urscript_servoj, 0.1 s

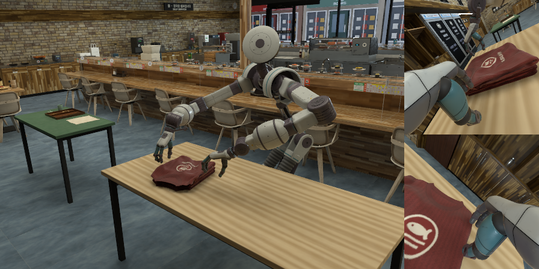R joints 90 17 -74 80 48 -59 22, 837 119 121, 4 -5 -100, 77 63 0, 60, tips 21 18 153, 30 98 154, 6 98 155. L joints 51 87 -56 115 83 -10 -9, 597 398 108, 23 -18 -96, -81 51 -29, 66, tips 21 -15 153, 30 -102 154, 6 -101 155. Torso joints 451. Base. Camera 1092 2137 909, -23 -92 -30, -97 25 -4
servoj([1.5766, 0.2985, -1.2950, 1.3927, 0.8304, -1.0346, 0.3893]) # right
rq_move(126) # right
set_thumb([0.021, 0.018, 0.153]) # right
set_index([0.030, 0.098, 0.154]) # right
set_middle([0.006, 0.098, 0.155]) # right
servoj([0.8924, 1.5158, -0.9728, 2.0106, 1.4464, -0.1816, -0.1575]) # left
rq_move(114) # left
set_thumb([0.021, -0.015, 0.153]) # left
set_index([0.030, -0.102, 0.154]) # left
set_middle([0.006, -0.101, 0.155]) # left
set_torso([0.451])
set_base([0.000, 0.000, 0.0000])

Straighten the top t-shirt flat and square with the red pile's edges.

servoj([1.5752, 0.2875, -1.2981, 1.3944, 0.8016, -1.0471, 0.4207]) # right
rq_move(127) # right
set_thumb([0.022, 0.018, 0.153]) # right
servoj([0.8834, 1.5117, -0.9613, 1.9770, 1.8337, -0.1915, -0.5935]) # left
rq_move(113) # left
set_base([0.000, 0.000, 0.0001])
